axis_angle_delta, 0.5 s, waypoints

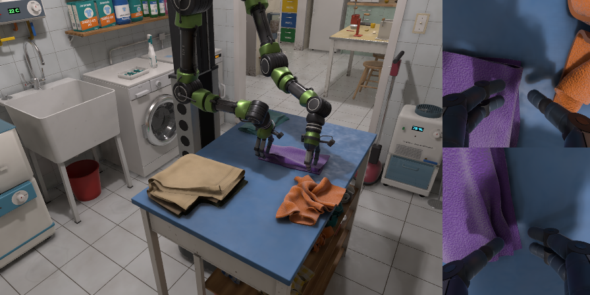R 366 -143 901, -1 2 -100, -5 -100 -2, 31, tips 0 -25 146, 12 23 146, -12 24 146. L 568 -124 900, 5 4 -100, 7 -100 -3, 28, tips 0 23 145, 12 -22 146, -12 -22 146. Base. Camera 916 -1221 1638, -51 70 -51, 82 57 -3

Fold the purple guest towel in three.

right position: 0.1 0.0 3.1; rotation: -0.48 0.02 -0.88 3.9; gripper: 3.1; thumb: 0.0 -0.1 0.0; index: 0.0 0.1 0.0; middle: 0.0 0.0 0.0
left position: -0.4 0.0 3.1; rotation: -0.54 0.01 0.84 3.6; gripper: 2.8; thumb: 0.0 0.0 0.1; index: 0.0 0.1 0.0; middle: 0.0 -0.1 0.0
base: 0.0 0.0 0.0
